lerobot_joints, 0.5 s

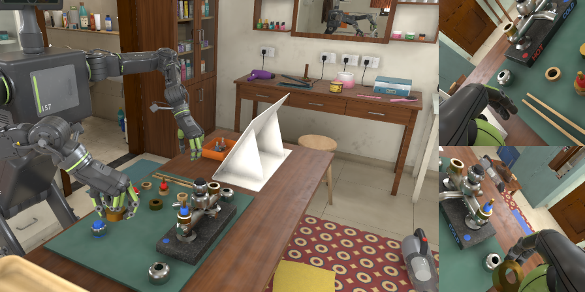R joints 73 55 -65 92 78 -63 3, 566 -254 190, 1 1 -100, 86 52 1, 36, tips 15 21 124, 24 73 126, 6 72 125, -10 43 56, -22 42 51. L joints 91 71 -108 122 56 -46 43, 442 249 107, -1 0 -100, -93 37 1, 53, tips 15 -13 124, 24 -81 125, 6 -80 125, -10 -40 66, -22 -39 59. Torso joints 446. Base. Camera 1076 -746 652, -42 82 -40, 88 47 3
{"right_j1.pos": 72.8, "right_j2.pos": 55.0, "right_j3.pos": -65.4, "right_j4.pos": 92.2, "right_j5.pos": 78.3, "right_j6.pos": -63.1, "right_j7.pos": 3.5, "right_grip.pos": 38, "right_thumb_x.pos": 14.7, "right_thumb_y.pos": 21.1, "right_thumb_z.pos": 124.0, "right_index_x.pos": 24.3, "right_index_y.pos": 73.0, "right_index_z.pos": 125.6, "right_middle_x.pos": 6.4, "right_middle_y.pos": 71.9, "right_middle_z.pos": 125.2, "right_ring_x.pos": -10.1, "right_ring_y.pos": 42.8, "right_ring_z.pos": 55.7, "right_little_x.pos": -21.9, "right_little_y.pos": 42.0, "right_little_z.pos": 51.1, "left_j1.pos": 91.2, "left_j2.pos": 71.0, "left_j3.pos": -108.1, "left_j4.pos": 122.2, "left_j5.pos": 56.2, "left_j6.pos": -45.7, "left_j7.pos": 43.4, "left_grip.pos": 55, "left_thumb_x.pos": 14.7, "left_thumb_y.pos": -12.7, "left_thumb_z.pos": 124.4, "left_index_x.pos": 23.8, "left_index_y.pos": -80.5, "left_index_z.pos": 125.3, "left_middle_x.pos": 6.3, "left_middle_y.pos": -80.1, "left_middle_z.pos": 125.0, "left_ring_x.pos": -9.6, "left_ring_y.pos": -40.4, "left_ring_z.pos": 65.9, "left_little_x.pos": -21.6, "left_little_y.pos": -38.7, "left_little_z.pos": 59.1, "t1.pos": 445.6, "forward.pos": 0.0, "left.pos": 0.0, "turn_left.pos": 0.0}

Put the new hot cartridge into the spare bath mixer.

{"right_j1.pos": 72.8, "right_j2.pos": 55.0, "right_j3.pos": -65.3, "right_j4.pos": 92.3, "right_j5.pos": 78.3, "right_j6.pos": -63.1, "right_j7.pos": 3.5, "right_grip.pos": 22, "right_thumb_x.pos": 16.3, "right_thumb_y.pos": 45.0, "right_thumb_z.pos": 118.2, "right_index_x.pos": 22.3, "right_index_y.pos": 60.6, "right_index_z.pos": 123.6, "right_middle_x.pos": 6.4, "right_middle_y.pos": 60.9, "right_middle_z.pos": 122.2, "right_ring_x.pos": -10.6, "right_ring_y.pos": 42.4, "right_ring_z.pos": 55.9, "right_little_x.pos": -21.6, "right_little_y.pos": 42.0, "right_little_z.pos": 51.1, "left_j1.pos": 89.0, "left_j2.pos": 53.6, "left_j3.pos": -106.1, "left_j4.pos": 123.9, "left_j5.pos": 49.7, "left_j6.pos": -51.4, "left_j7.pos": 55.6, "left_grip.pos": 55, "left_thumb_x.pos": 14.8, "left_thumb_y.pos": -12.8, "left_thumb_z.pos": 124.4, "left_index_x.pos": 23.7, "left_index_y.pos": -81.3, "left_index_z.pos": 125.2, "left_middle_x.pos": 6.3, "left_middle_y.pos": -80.1, "left_middle_z.pos": 125.0, "left_ring_x.pos": -9.6, "left_ring_y.pos": -40.6, "left_ring_z.pos": 65.9, "left_little_x.pos": -21.4, "left_little_y.pos": -38.7, "left_little_z.pos": 59.2, "t1.pos": 445.8, "forward.pos": 0.0, "left.pos": 0.0, "turn_left.pos": 0.0}
